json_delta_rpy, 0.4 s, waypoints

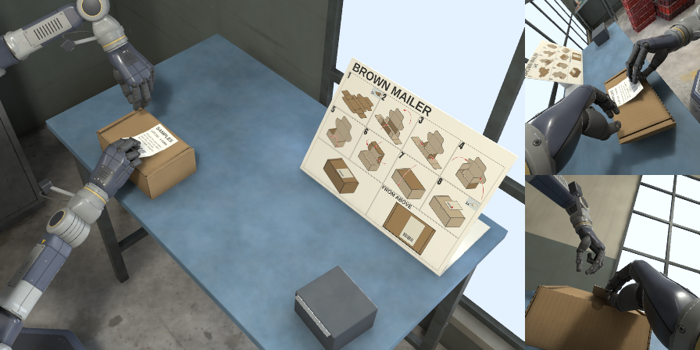R 537 4 902, 85 38 -36, 43 -10 90, 0, tips 14 42 123, 23 52 125, 6 53 124, -10 43 56, -22 42 51. L 611 92 943, -1 3 -100, -11 99 4, 11, tips 15 -34 124, 24 -60 125, 7 -59 125, -10 -41 66, -21 -39 59. Base. Camera 131 -902 1864, 44 50 -75, 74 -67 0

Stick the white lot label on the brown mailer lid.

{"right": {"thumb": {"thumb_x": 0.3, "thumb_y": 12.3, "thumb_z": -4.9}, "index": {"index_x": -1.4, "index_y": -7.5, "index_z": -3.0}, "middle": {"middle_x": -1.0, "middle_y": -7.2, "middle_z": -4.1}, "ring": {"ring_x": -0.1, "ring_y": 0.2, "ring_z": -0.1}, "little": {"little_x": 0.3, "little_y": 0.0, "little_z": -0.1}}, "left": {"position": {"x": -5.2, "y": -35.7, "z": -10.0}, "rotation": {"roll": -0.6, "pitch": 0.0, "yaw": -0.1}, "thumb": {"thumb_x": 0.1, "thumb_y": -0.3, "thumb_z": -0.4}, "index": {"index_x": 0.1, "index_y": -0.2, "index_z": 0.1}, "middle": {"middle_x": -0.4, "middle_y": -0.6, "middle_z": 0.1}, "ring": {"ring_x": -0.8, "ring_y": 0.0, "ring_z": 0.1}, "little": {"little_x": -0.1, "little_y": -0.2, "little_z": 0.1}}, "base": {"forward": 0.3, "left": -0.1, "turn_left": 0.0}}
